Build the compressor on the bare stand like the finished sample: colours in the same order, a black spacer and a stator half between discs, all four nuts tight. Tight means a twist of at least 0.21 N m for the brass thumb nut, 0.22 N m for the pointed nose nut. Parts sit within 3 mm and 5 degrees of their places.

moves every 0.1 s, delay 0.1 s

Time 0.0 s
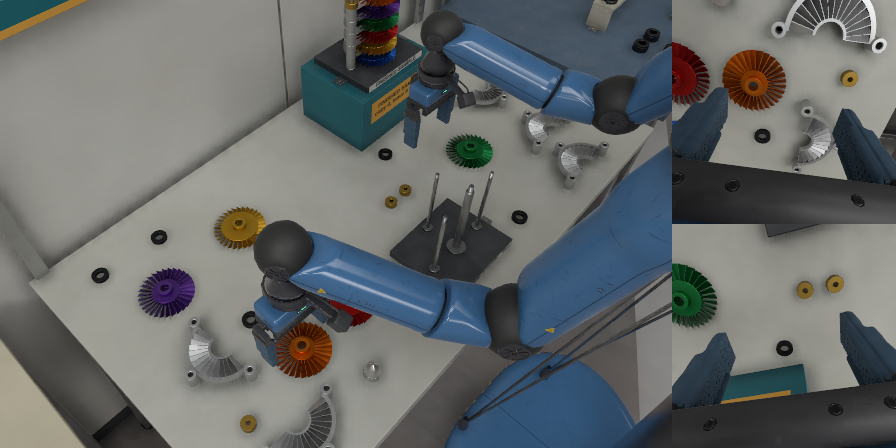C552 R545708476500600500429500429094e616661441 L483708359500600500429500430094e558673347

hold
R500497500
R500492500501500501500
R500485500502500503500
R501479499502500504500
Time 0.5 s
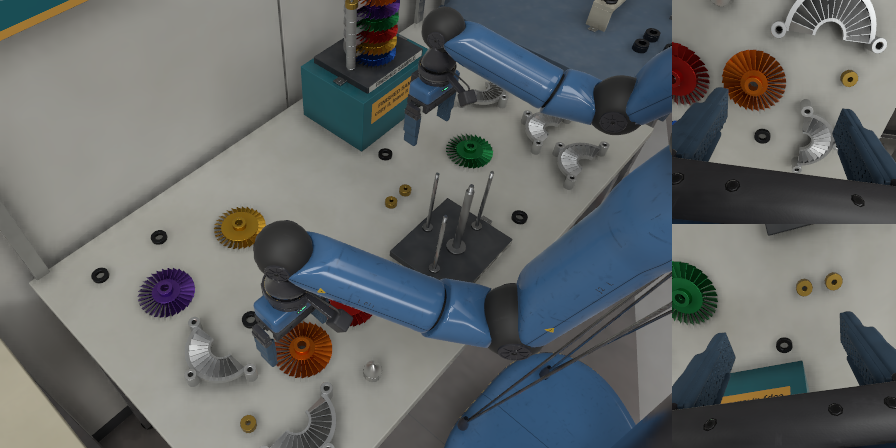C552 R545704477498600501429499429094e617661441 L483708359500600500429500430094e558673347

R501476500502500505500
R501475500502500505500
R500478500502500504500
R500485500501500503500
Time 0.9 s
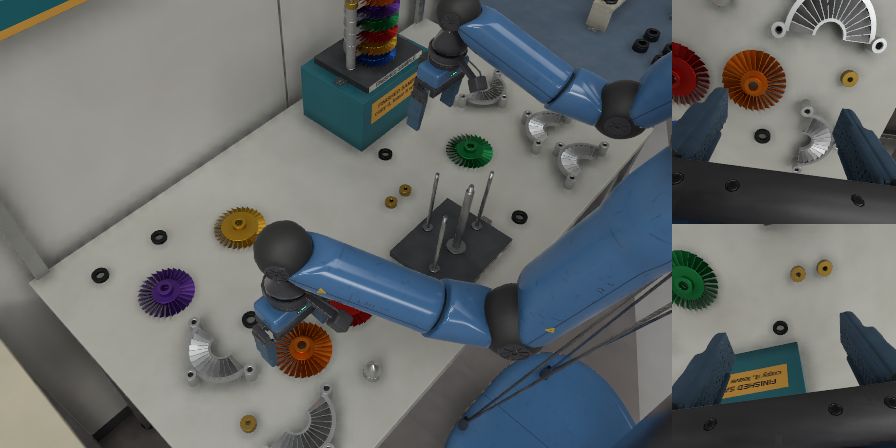C552 R546694476490599505429497429094e618662440 L483708359500600500429500430094e558673347

R500492500
hold
hold
hold
B500502498
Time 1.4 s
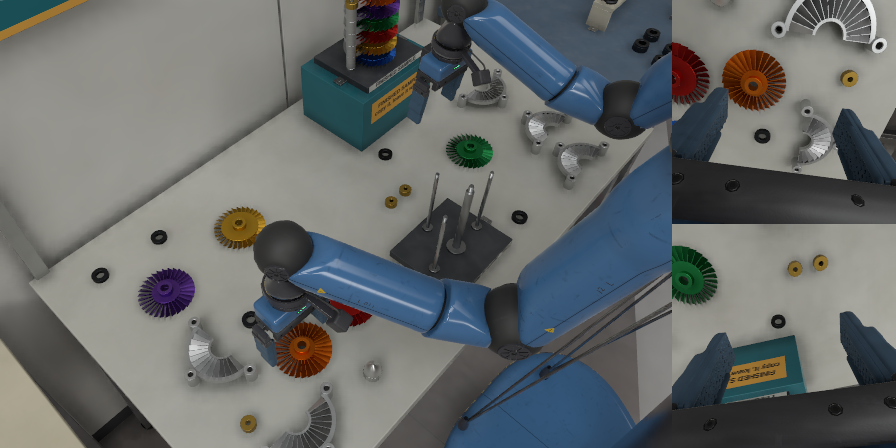C552 R546692476489599505429496429094e619662440 L483708359500600500429500430094e558673347

B500509492
B499517484
B499525476
B499533469
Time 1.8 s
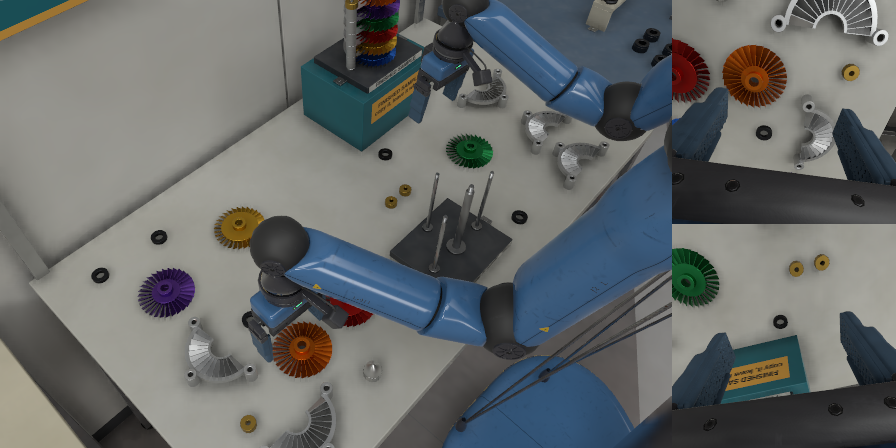C552 R547692477489599505427495432094e617662436 L479708361500600500427500432094e553673346

B499539463
B499544459
B500548455
B500550452
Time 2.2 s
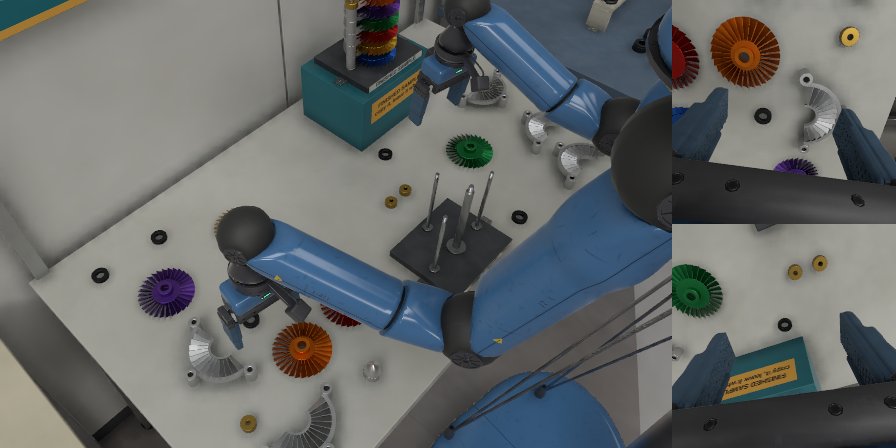C552 R547692473490599506419496441094e612662425 L467708367500600500419500441094e537673343

B500551450
B500551451
B500550452
B499547456
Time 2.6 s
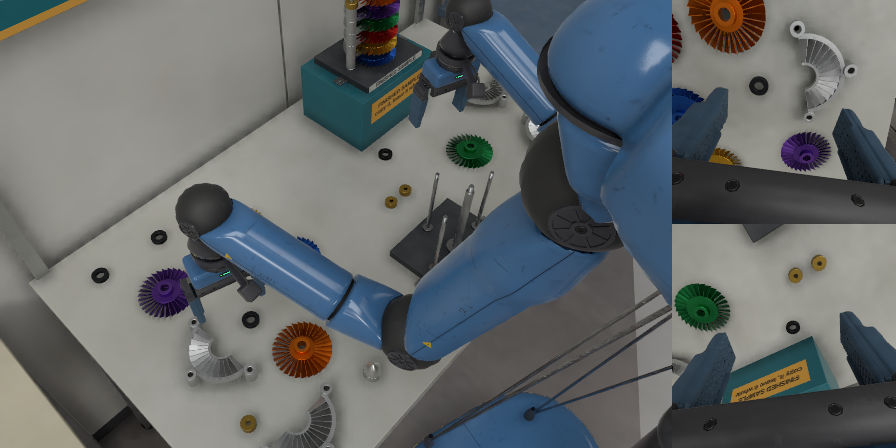C552 R548692470491599508411496454094e605662413 L452708378500600500411500454094e518673343

B499543460
B499537465
B500529471
B500522479
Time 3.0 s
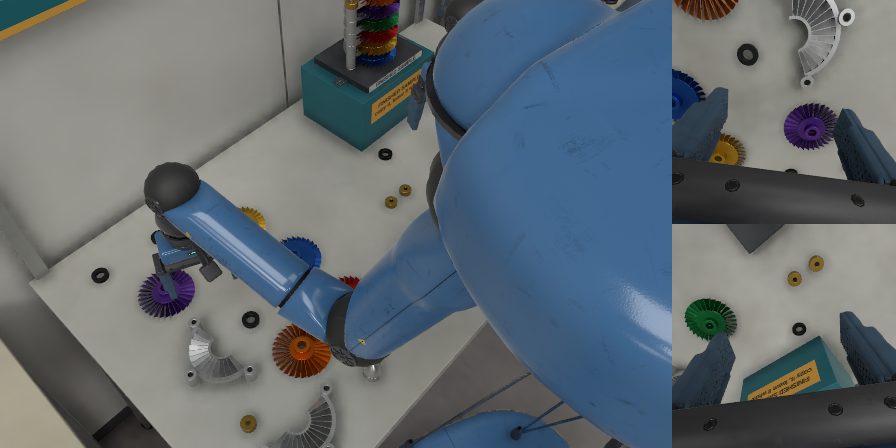C552 R547692468492599509406496465094e599662404 L441708387500600500406500465094e504673345

B499514486
hold
R502499500
hold
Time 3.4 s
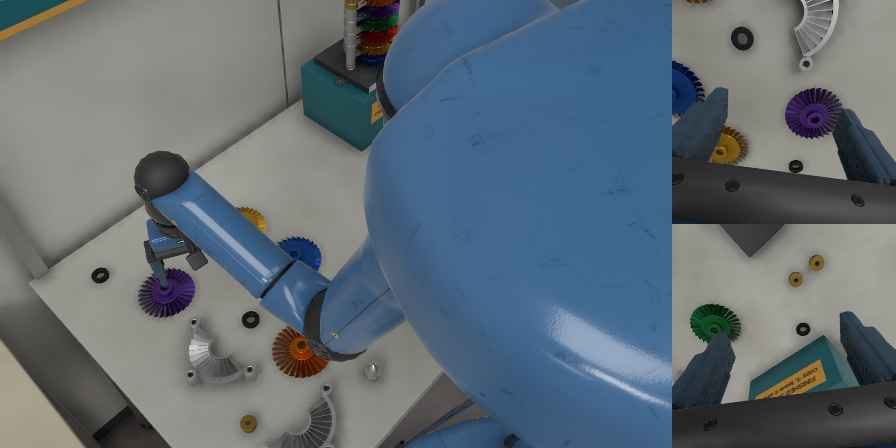C552 R547692467493599509405496468094e597662403 L439708390500600500405500469094e501673346

hold
hold
hold
hold
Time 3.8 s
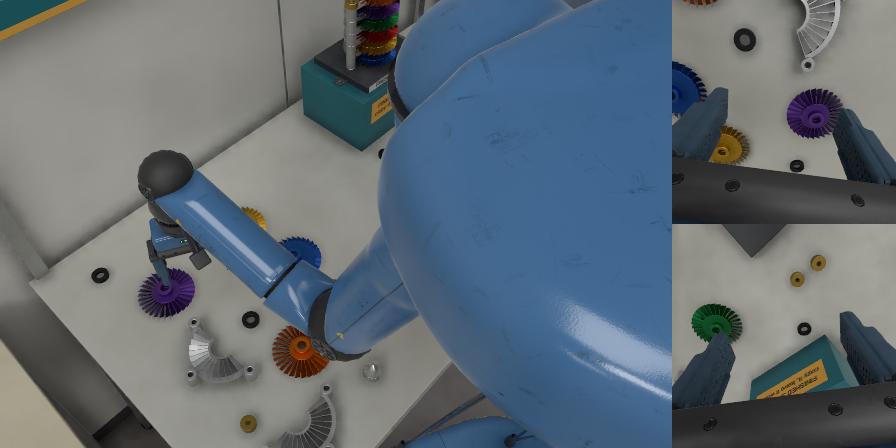C552 R548692468492599509405496468094e597662403 L440708390500600500405500469094e501673346

hold
hold
hold
R500504500e500504500 L500504500e500504500
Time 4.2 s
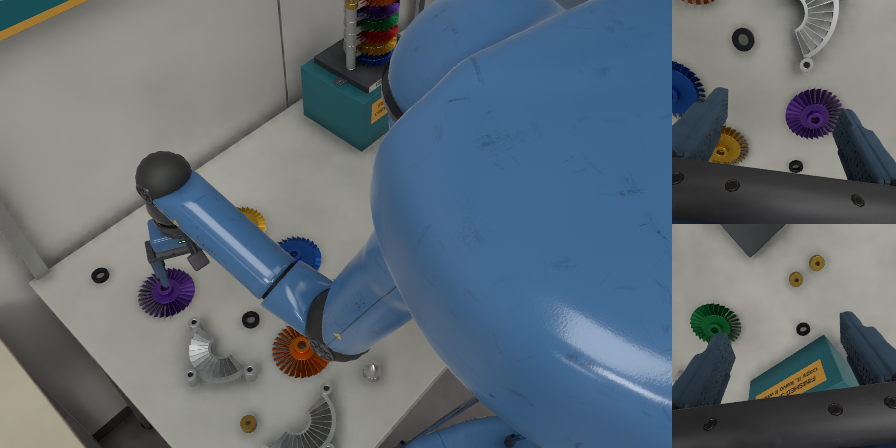C552 R548692467492599509405496468094e597662403 L439708390500600500405500469094e501673346

R500511500e500511500 L500511500e500511500
R500518500e500518500 L500518500e500518500
R500524500e501521499 L500524500e501521499
R500525500e501521499 L500525500e501521499
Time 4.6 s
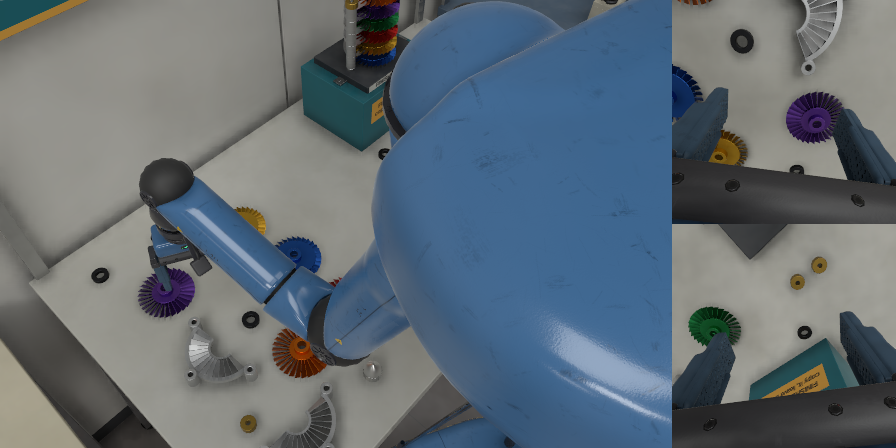C552 R548698467493599509405496468094e597669402 L439714390500600500405500469094e502679345

R500522500e500520499 L500522500e500520500
R500519499e500520500 L500519500e500520500
R500519499e500520500 L500518499e500520500
R500519500e500520500 L500519499e500520500
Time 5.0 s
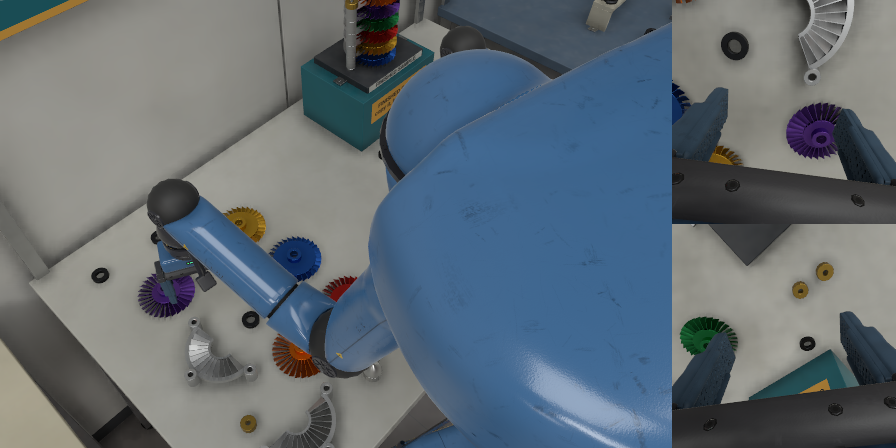C552 R548708467492599509405496468094e597679402 L439725390500600500405500469094e502689345

R500516500e499519501 L500516500e499520501
R500509500e499514502 L500509500e499515501
hold
hold
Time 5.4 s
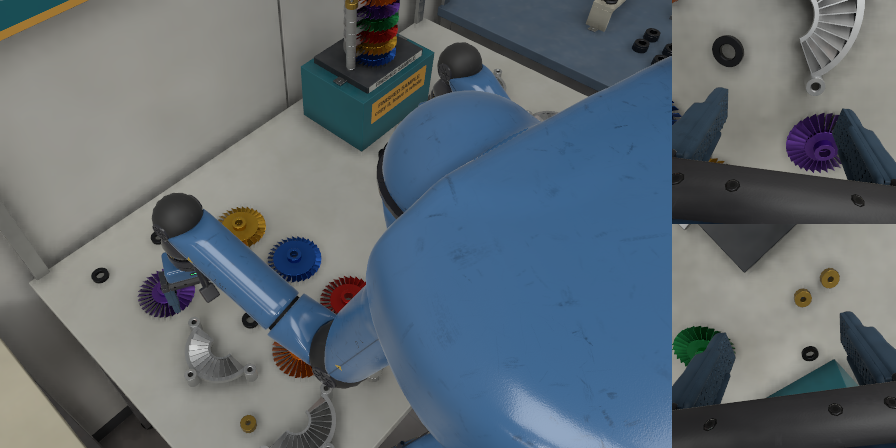C552 R548714468492599509405496468094e597684403 L439730390500600500405500469094e501695346

hold
L501500500
R500500500500500500460 L501500500500500500460
R497500499501496500460 L498500503501504501460
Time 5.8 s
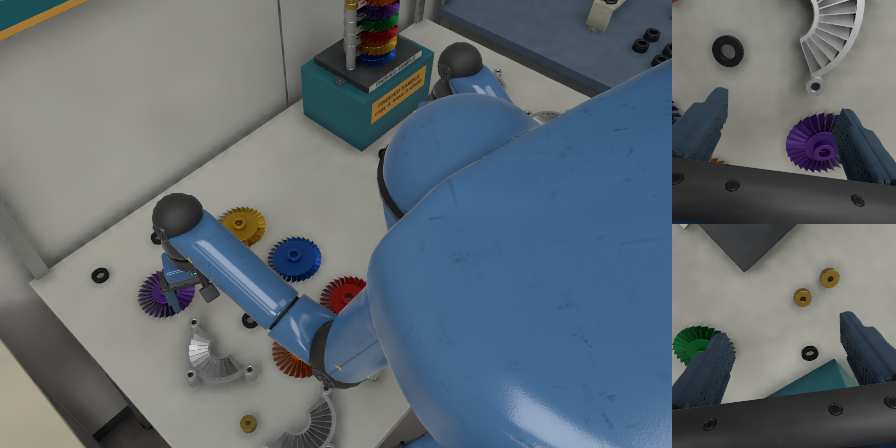C552 R548714467492599509405496468094e597684403 L439730390500600500405500469094e501695346

R493500496502489500460 L494501508502511503460
R485499491505477500500 L489502516503522507500
R476499486508465500460 L483503524503534511500
R470500482511456499468 L478504531503542514472
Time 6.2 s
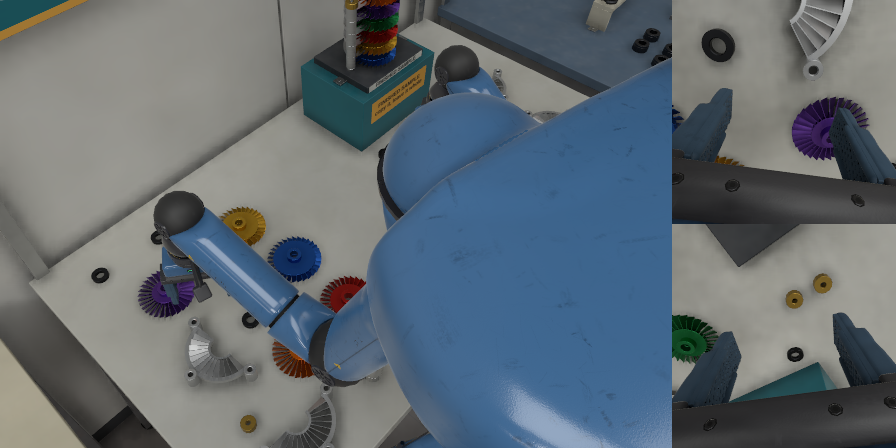C552 R543714465490599513417498444068e596685399 L436731396493600504400493494073e501694347

R466500480513451499500 L475504535502547517500
R465501480514450498500 L474504536499548520500
R465503481516450497500 L475503537497548522500
R466506481518450496500 L474502537494548523500
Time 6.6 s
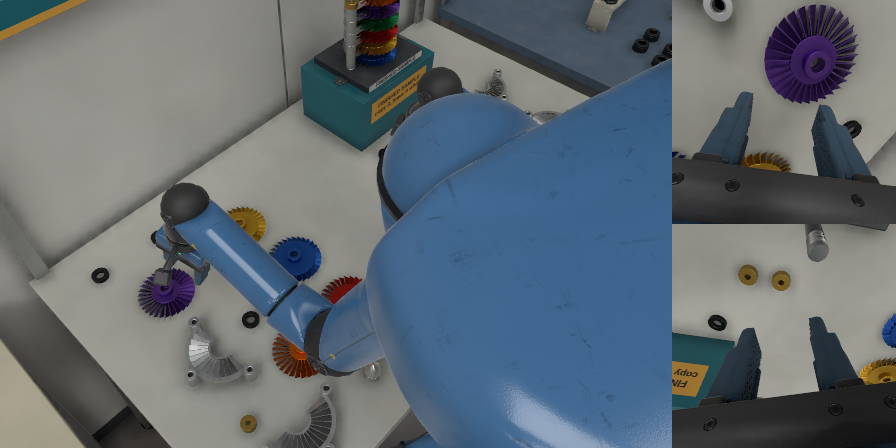C552 R528714456479596521478516404044e594688392 L425733411474595516426470560054e499693351

R467510481518451495500 L475503536492546525500
R467513481519451494500 L475503536490545526500
R467513481521452493500 L475502537487543528500
R467514481523453492500 L476501535486540528500
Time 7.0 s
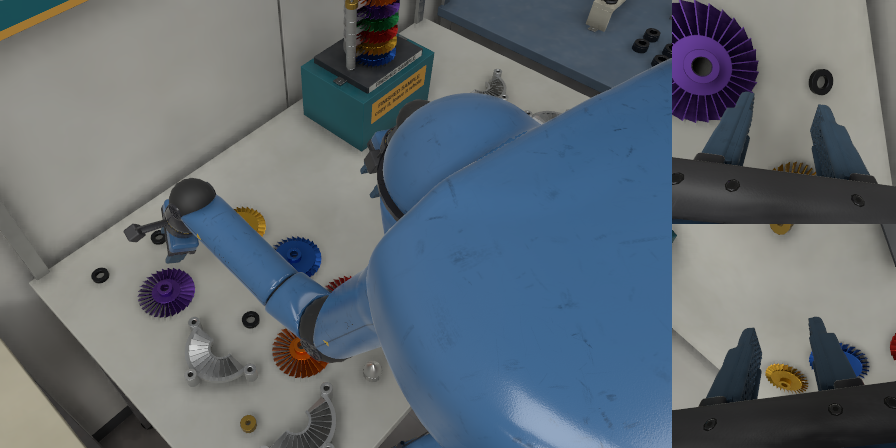C552 R512719447468590528550541424044e593689386 L413734428456585528497467594052e497690356

R467514481524453492500 L478501532486536527500
R467514481525454492500 L482501526488528523500
R468514481526455491500 L489501517491518516500
R468514480528456490500 L494499509495510509500
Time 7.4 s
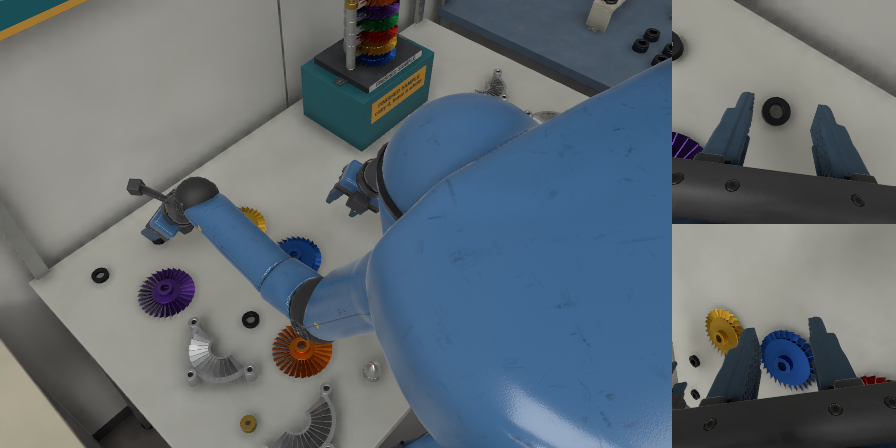C552 R497725439457583534588548495044e592690381 L404735440442573537550495587052e494687361

R467513480529457490500 L498499503
R468513481529460490500
R471512483528463491500
R477509486522471493500
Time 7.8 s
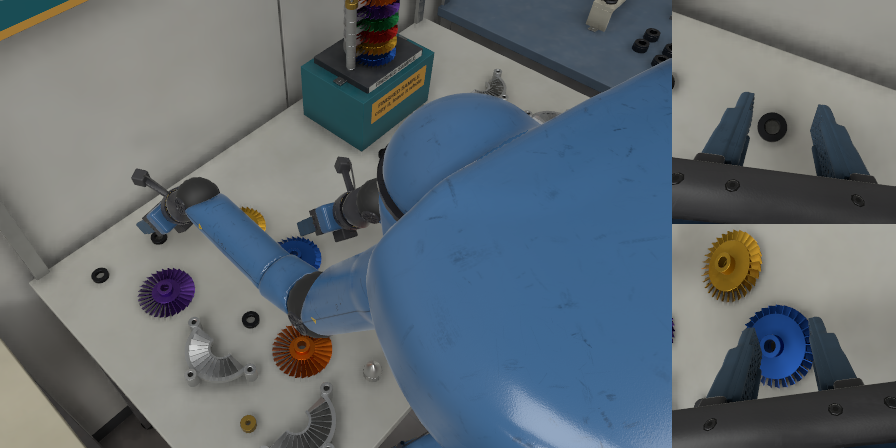C552 R483732430446575538573520565044e589689378 L403735442441571539555500584052e493687362

R485506491515481495500
R492503496509490497500
hold
hold
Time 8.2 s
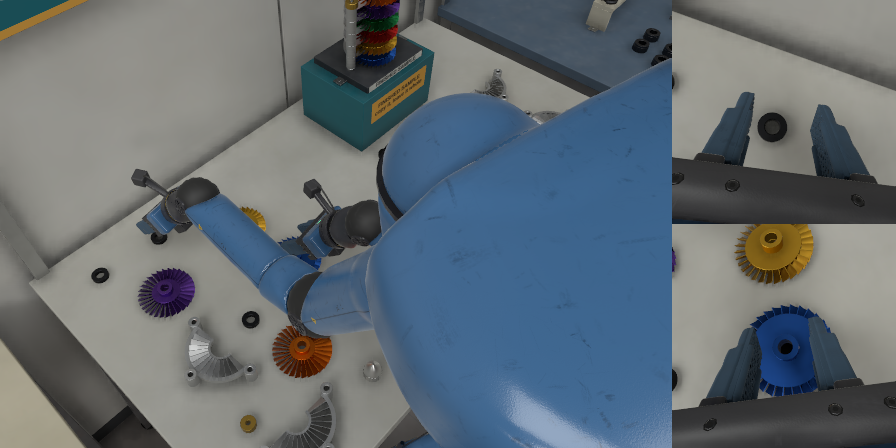C552 R477734427441571539555500584044e587689377 L403735442441571539555500584052e493687362

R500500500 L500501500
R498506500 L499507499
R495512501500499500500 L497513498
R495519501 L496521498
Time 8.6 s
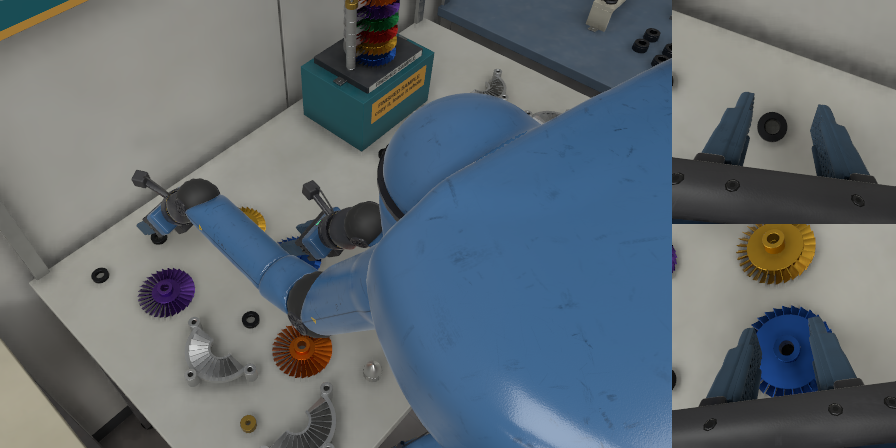C552 R476736427441571539555500584044e586688377 L403738442441571539555500584052e493687362

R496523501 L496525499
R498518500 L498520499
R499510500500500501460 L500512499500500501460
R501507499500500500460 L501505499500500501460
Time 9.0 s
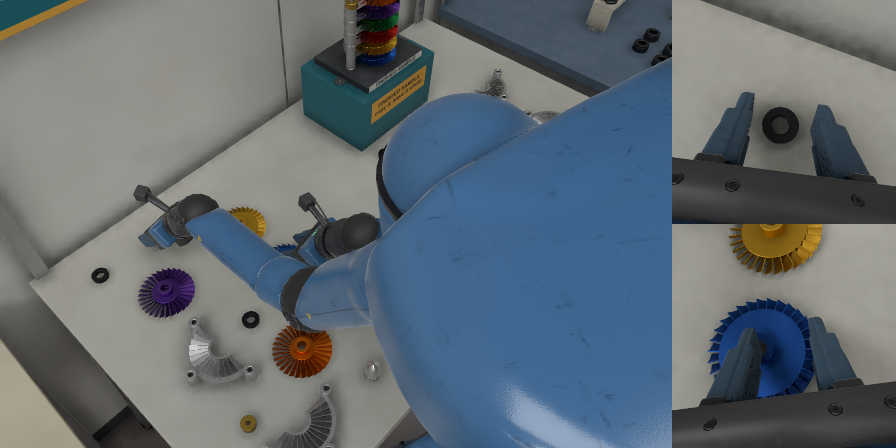C552 R474744427440570538554500584044e583686378 L402747441441571539555500584052e491685363

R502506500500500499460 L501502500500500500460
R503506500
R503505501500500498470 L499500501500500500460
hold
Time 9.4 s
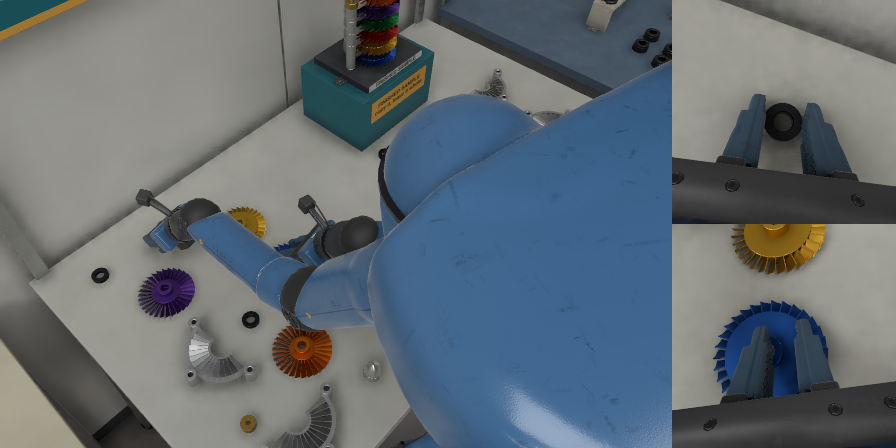C552 R474744427440570538554501584009e583686378 L402748441440570539554500584031e491685363

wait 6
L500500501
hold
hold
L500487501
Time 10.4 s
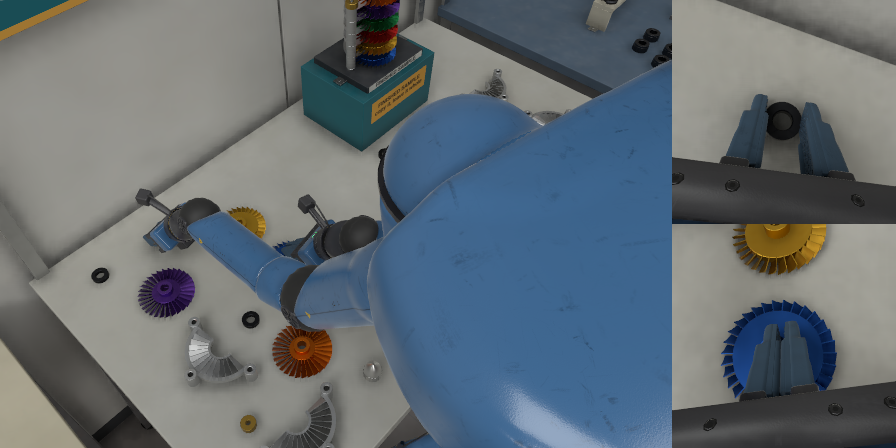C552 R474744427440570538554500584005e583686378 L402748441440570539555500584030e491685364

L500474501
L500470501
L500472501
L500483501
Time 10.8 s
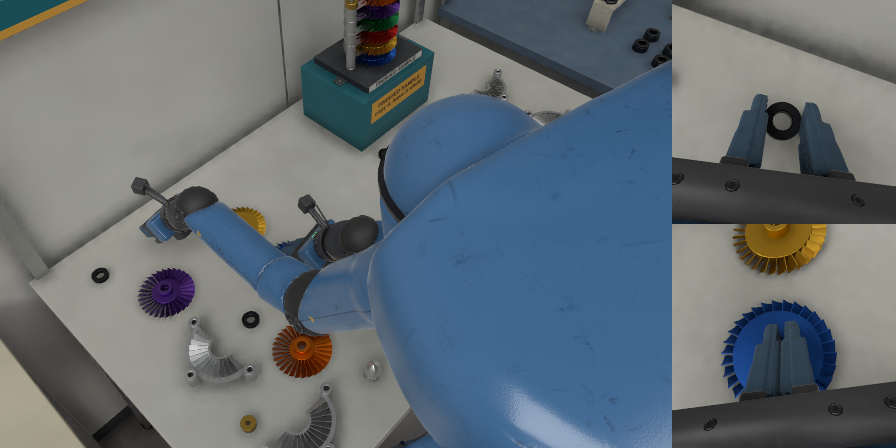C552 R474744427440570538554500584005e583686378 L402737441440570539555500584030e493687362

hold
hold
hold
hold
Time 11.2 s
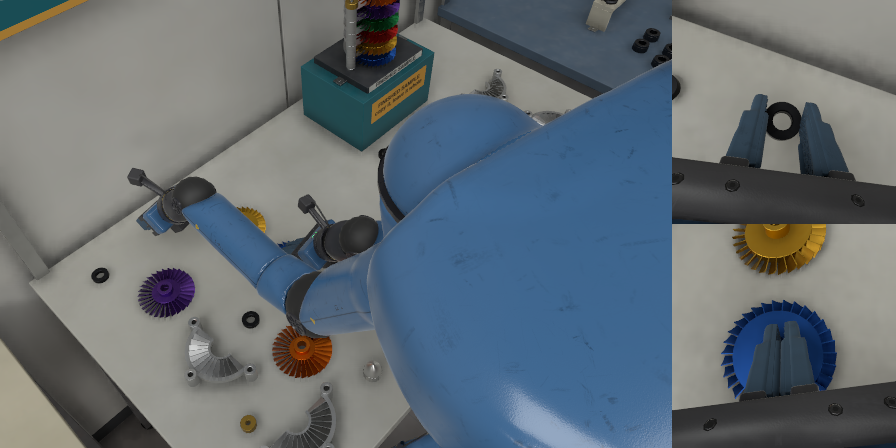C552 R474744427439570538554500584005e583686378 L402734441441570539555500584030e493687362

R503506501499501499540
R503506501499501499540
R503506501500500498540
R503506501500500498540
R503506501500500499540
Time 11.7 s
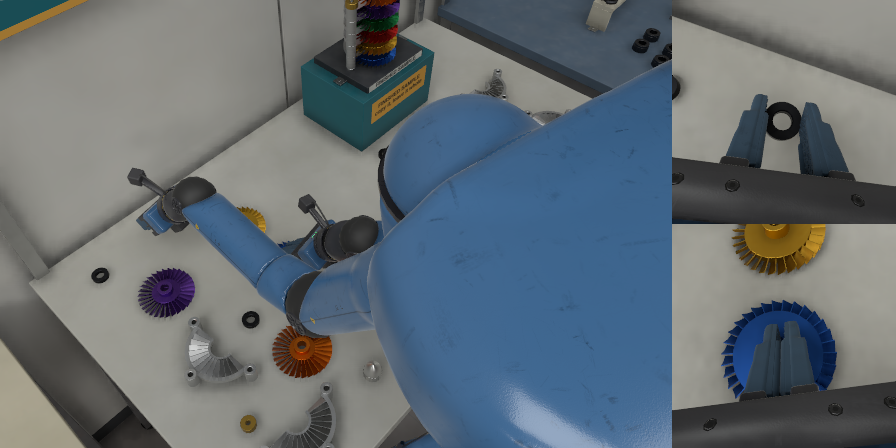C552 R474744427440570539554500584011e583686378 L402734441440570539555500584030e493687362

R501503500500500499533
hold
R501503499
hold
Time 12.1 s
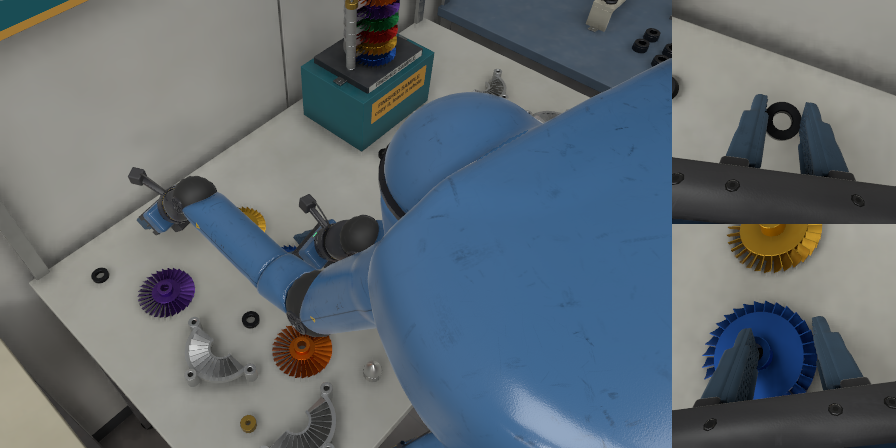C552 R475745427440570539554500584051e583686378 L402734442440570539555500584030e493687362

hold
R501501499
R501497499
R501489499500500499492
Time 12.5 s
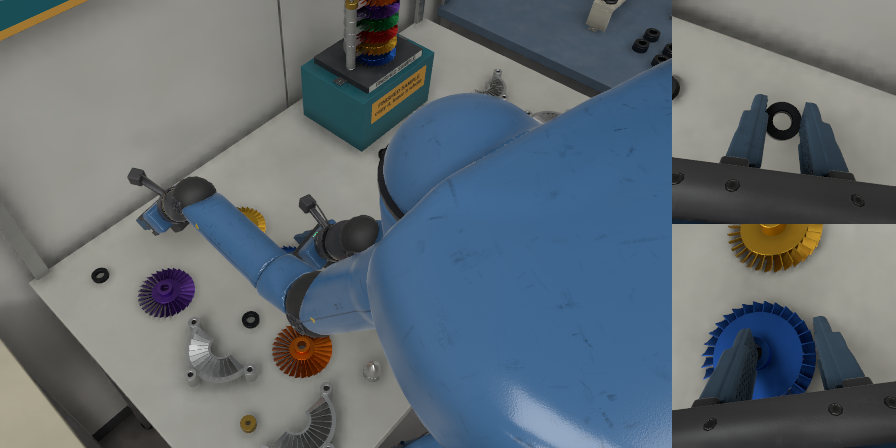C552 R475744427441571538554500584051e583686378 L402734441441570539555500584030e493687362

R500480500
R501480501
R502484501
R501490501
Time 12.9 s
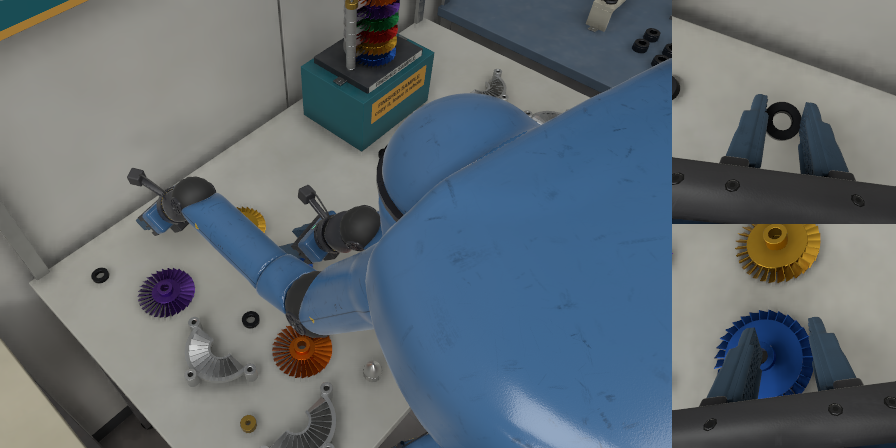C552 R475736427441571538554500584043e585687378 L402734441441570539555500584030e493687362

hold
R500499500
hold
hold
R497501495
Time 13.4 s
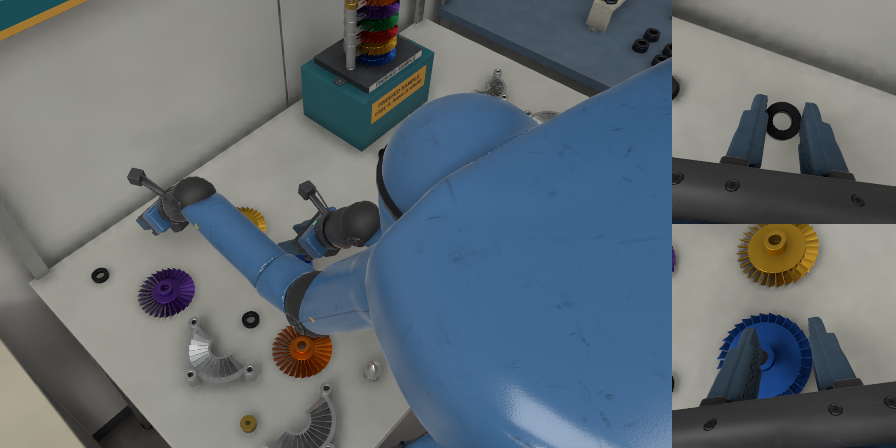C552 R475736427441571538554500584043e585687378 L402734441441570539555500584030e493687362

R493502490
R490505486
R490510486
R493517490
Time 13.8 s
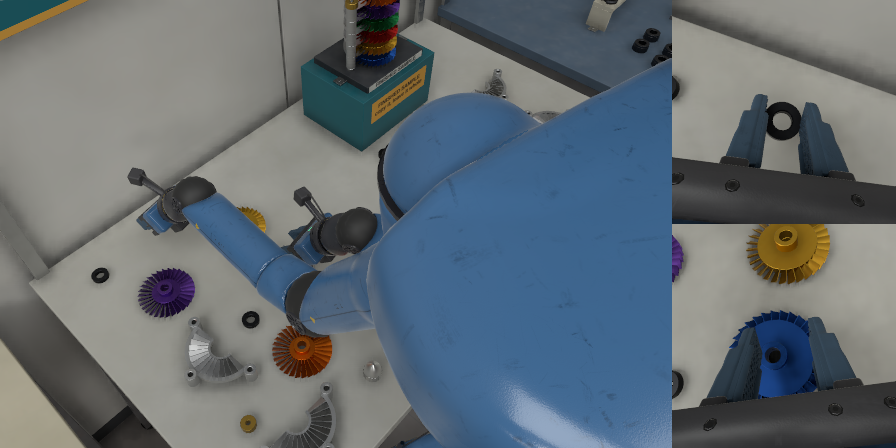C552 R472737423441571538554500584043e582686376 L402734442440570539555500584030e493687362

R497520496
R500515499
R501508499499500500460
R500504499499500500460
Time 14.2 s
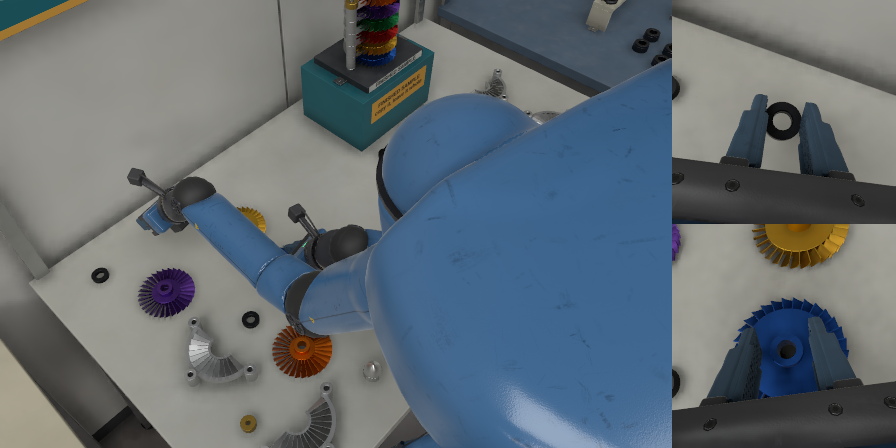C552 R471745421441571538554500584043e580685377 L402734442441570539555500584030e493687362

R500502500500500500460
hold
hold
R501500500500500500472
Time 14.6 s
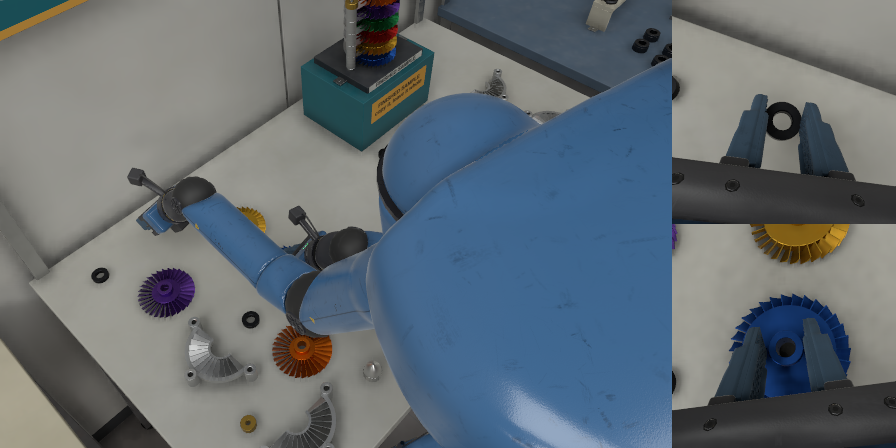C552 R471746421441571538554500584027e580685377 L402734441441570539555500584030e493687362

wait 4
R500500500
hold
hold
R500488500
R500475500
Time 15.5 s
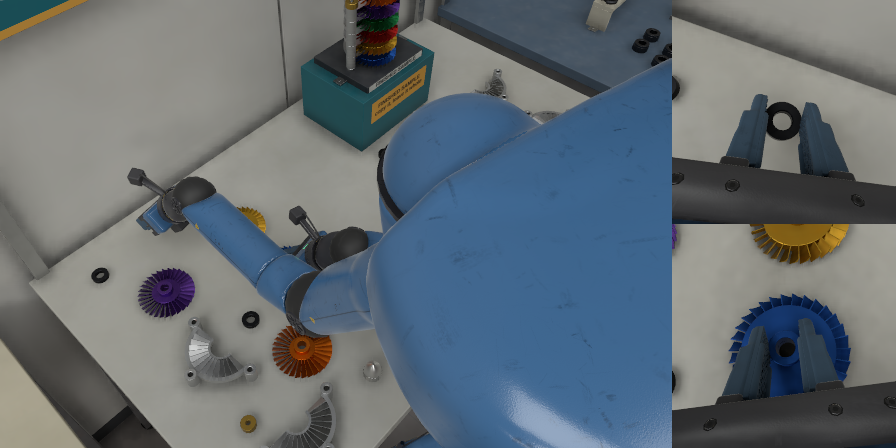C552 R471745421441571538555500584027e580685376 L402734441441570539555500584030e493687362

R499470500
R500472499
R500482499
hold
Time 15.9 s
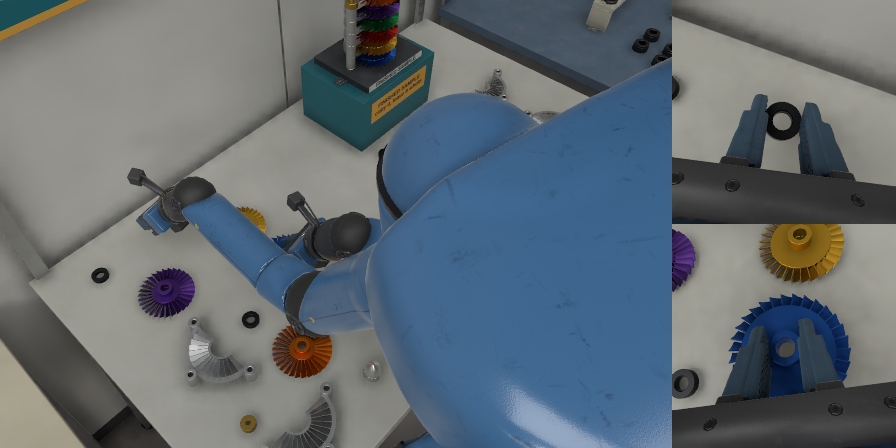C552 R471733421441571538554500584027e582686376 L402734442441570539555500584030e493687362

hold
hold
R500495500 L500495499
R500490500 L500491499
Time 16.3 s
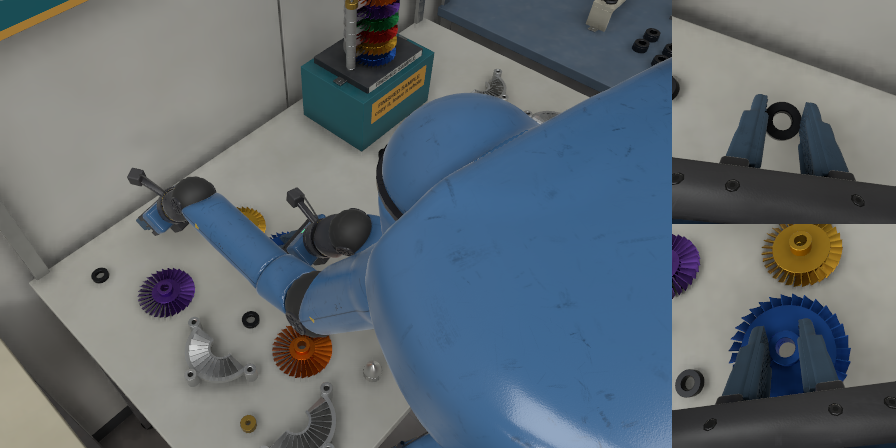C552 R471733421441571538554500584027e582686376 L402734442441571539555500584030e493687362

R500487500 L500487500
R500486500 L500485500
R501487500 L500487500
R501490500 L500490500
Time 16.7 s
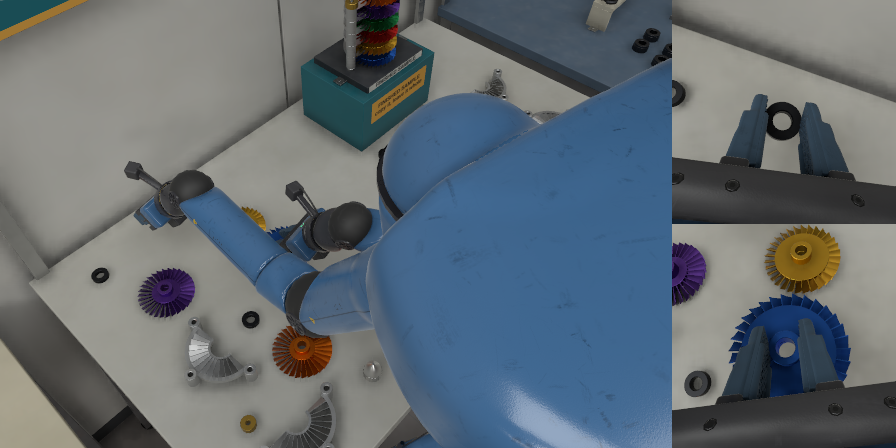C552 R470727421441571538554500584027e582686376 L402728441441570539555500584030e493687362

R500494500
L501498500
R500499499
hold
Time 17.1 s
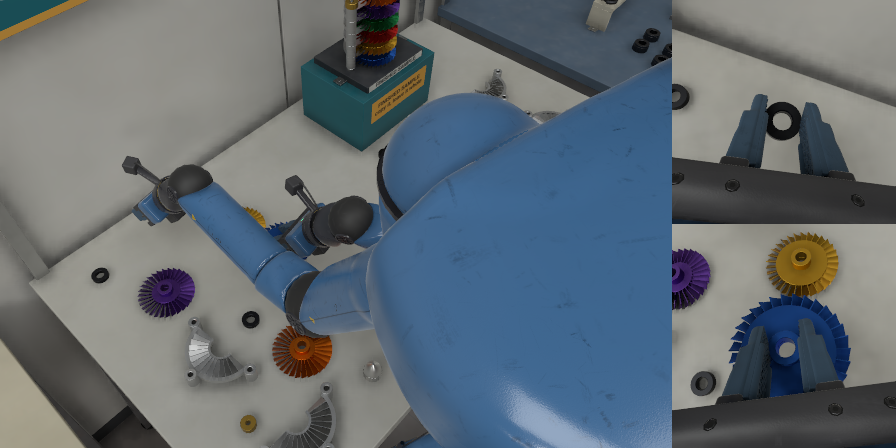C552 R470726421441571538554500584027e582686376 L402727442441570539555500584030e493687362

hold
hold
L500499499
hold
hold
L501499499
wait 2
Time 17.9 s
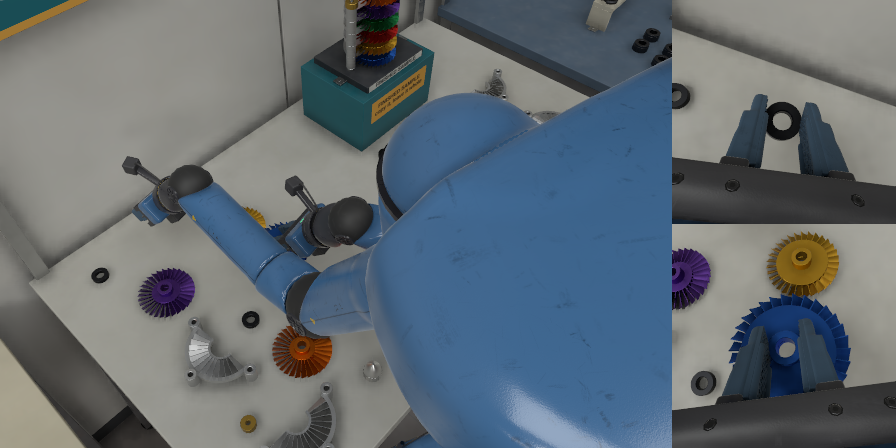C552 R470726421441571538554500584027e582686376 L402727441441571539555500584030e493687361

L500499500 B499498502
B497493506
B494485513
R502498499501500501500 L502497499500500500500 B491477520
